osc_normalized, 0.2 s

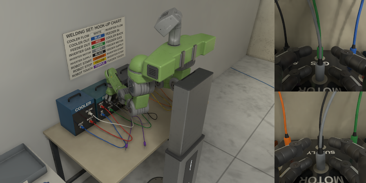R 556 -291 142, 3 0 -100, 0 100 0, 25, tips 19 -21 146, 18 20 145, -18 22 146, -18 -22 146. L 552 -16 141, 0 0 -100, 0 100 0, 28, tips 19 24 146, 18 -20 146, -18 -22 146, -18 22 146. Base. Camera -626 1022 1227, 56 -63 -53, -74 -67 1

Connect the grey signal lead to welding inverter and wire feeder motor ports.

[0.000, 0.000, 0.000, 0.000, 0.000, 0.000, 0.21, 0.005, -0.001, 0.000, 0.000, -0.001, 0.002, 0.000, -0.002, 0.002, 0.000, 0.002, 0.002, 0.000, 0.000, 0.000, 0.000, 0.000, 0.000, 0.25, 0.000, -0.006, 0.003, 0.000, 0.003, 0.001, 0.000, 0.001, 0.002, 0.000, 0.004, 0.002, 0.000, 0.000, 0.000]
